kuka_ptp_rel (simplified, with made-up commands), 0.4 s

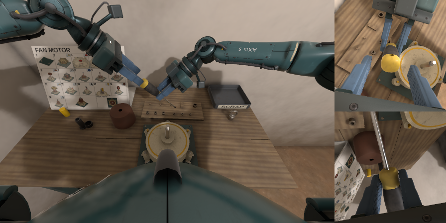R joints 97 29 -102 89 -41 53 116, 460 31 191, -19 73 -66, -97 -25 0, 26. L joints 114 52 -100 112 -61 56 -18, 446 94 277, 16 -60 -78, -96 -28 2, 56. Torso joints 386. Base. Head 0 49. Camera 108 0 491, 66 0 -75, 0 -100 0

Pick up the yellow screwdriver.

R: GRIP(0.3)
L: PTP_REL {A1 -2.18, A2 -2.59, A3 -1.24, A4 -0.43, A5 -2.48, A6 -2.58, A7 1.38}
